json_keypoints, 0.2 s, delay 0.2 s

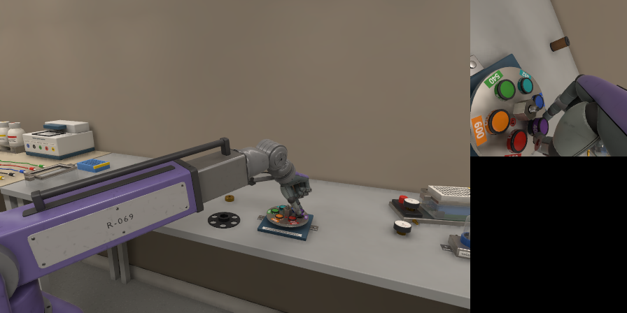R 658 -370 55, 3 -42 -91, 100 7 0, 5, tips 16 27 121, 16 62 122, 7 32 70, -8 28 65, -17 31 57. Base. Camera -132 -501 431, 88 38 -27, 40 -92 0
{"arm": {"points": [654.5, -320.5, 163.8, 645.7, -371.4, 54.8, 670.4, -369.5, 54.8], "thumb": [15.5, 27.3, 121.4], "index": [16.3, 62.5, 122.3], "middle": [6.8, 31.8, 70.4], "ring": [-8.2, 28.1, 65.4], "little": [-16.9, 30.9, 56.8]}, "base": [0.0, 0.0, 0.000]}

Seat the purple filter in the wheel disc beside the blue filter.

{"arm": {"points": [649.3, -319.4, 156.7, 647.1, -370.5, 47.7, 667.1, -369.1, 48.4], "thumb": [16.8, 37.4, 118.4], "index": [17.5, 52.8, 120.2], "middle": [6.8, 31.7, 70.2], "ring": [-8.4, 28.2, 64.0], "little": [-16.5, 30.9, 57.4]}, "base": [0.0, 0.2, 0.000]}
